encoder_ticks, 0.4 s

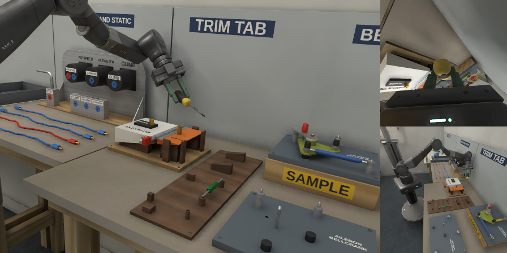R joints -63 67 39 -40 84 -37, 550 533 143, 52 -39 -76, 84 39 38, 32. Torso joints 476. Base. Camera 570 -485 345, 2 96 -29, 100 0 8
1334,2807,2496,1593,3000,1628,32,476,0,0,2048

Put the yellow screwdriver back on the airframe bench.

1337,2801,2585,1556,2897,1378,0,476,0,0,2048
